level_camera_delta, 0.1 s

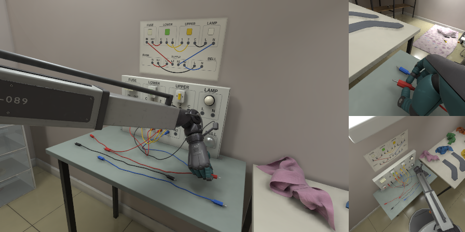R 164 369 483, 47 88 -4, -20 7 -98, 0, tips 18 36 104, 19 59 104, 7 32 72, -8 29 66, -17 31 58. Base. Camera 1191, 2 29 96, 100 -8 0

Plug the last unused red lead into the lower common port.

R486458505494493497500t500502499i501495498m500500501r500500499l500500502 B500500500
